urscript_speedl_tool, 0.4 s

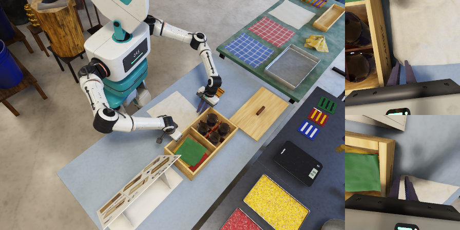R 46 1186 613, 15 96 23, -73 -5 68, 16. L 216 1188 792, -19 98 -11, -71 -5 70, 16. Base. Camera 1211, 3 84 54, 100 -4 0

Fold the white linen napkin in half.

speedl(in_tool([-0.017, 0.002, -0.061, 0.08, 0.14, 0.01]), a=5) # right
rq_move(222) # right
speedl(in_tool([0.007, -0.001, -0.057, 0.08, -0.09, 0.01]), a=5) # left
rq_move(224) # left
set_base([0.000, 0.000, 0.000])
